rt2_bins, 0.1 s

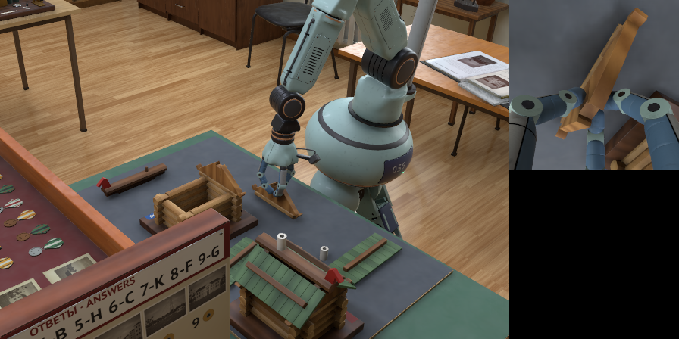R -43 -426 62, 0 -10 -100, -2 -99 10, 13, tips 0 -18 146, 10 8 144, -10 8 145. Base. Camera 888 -1419 965, -61 60 -53, 69 72 2

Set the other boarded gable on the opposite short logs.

0 128 127 133 128 128 128 255 128 128 128 129 127 128 128 127 128 128 128 128
